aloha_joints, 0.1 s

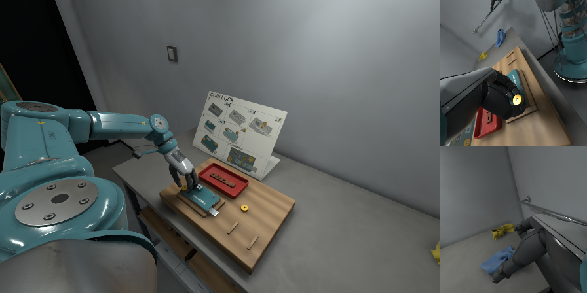R joints -3 26 29 140 61 -70 51, 425 -269 226, 36 77 -53, 92 -38 6, 96, tips 15 -12 123, 21 106 124, 4 106 125. L joints 88 103 -104 90 -46 64 84, 298 531 88, 0 0 -100, -44 90 0, 25, tips 15 -27 124, 24 -67 125, 6 -67 125. Torso joints 295. Base. Head 55 34. Camera 124 72 570, 48 68 -55, 82 -58 0
[1.528, 1.803, -1.816, 1.566, -0.807, 1.120, 1.464, 0.26, 0.015, -0.027, 0.124, 0.024, -0.067, 0.125, 0.006, -0.067, 0.125, -0.052, 0.454, 0.505, 2.445, 1.064, -1.219, 0.898, 1.00, 0.015, -0.012, 0.123, 0.021, 0.106, 0.124, 0.004, 0.106, 0.125, 0.295, 0.000, 0.000, 0.000, 0.953, 0.588]

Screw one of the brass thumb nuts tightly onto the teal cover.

[1.529, 1.803, -1.816, 1.566, -0.808, 1.121, 1.463, 0.19, 0.015, -0.030, 0.123, 0.024, -0.065, 0.125, 0.006, -0.065, 0.125, -0.053, 0.454, 0.506, 2.445, 1.065, -1.219, 0.898, 1.00, 0.015, -0.012, 0.123, 0.021, 0.106, 0.124, 0.004, 0.106, 0.125, 0.295, 0.000, 0.000, 0.000, 0.952, 0.588]
